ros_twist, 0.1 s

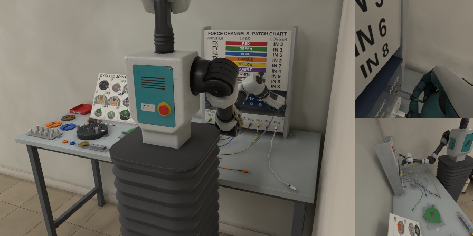R 625 -284 163, 48 1 -88, 0 -100 -1, 0, tips 17 37 106, 20 49 106, 6 45 63, -10 43 56, -22 42 51. Base. Camera -933 -480 736, 84 40 -36, 42 -91 -5

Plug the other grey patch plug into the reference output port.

twist: {linear: {x: 0.000, y: 0.000, z: 0.000}, angular: {x: 0.00, y: 0.00, z: 0.00}}
gripper: {position: 0.000}
thumb: {thumb_x: 0.000, thumb_y: 0.000, thumb_z: 0.000}
index: {index_x: 0.000, index_y: 0.000, index_z: 0.000}
middle: {middle_x: 0.000, middle_y: 0.000, middle_z: 0.000}
ring: {ring_x: 0.000, ring_y: 0.000, ring_z: 0.000}
little: {little_x: 0.000, little_y: 0.000, little_z: 0.000}
cmd_vel: {linear: {x: 0.000, y: 0.000}, angular: {z: 0.00}}
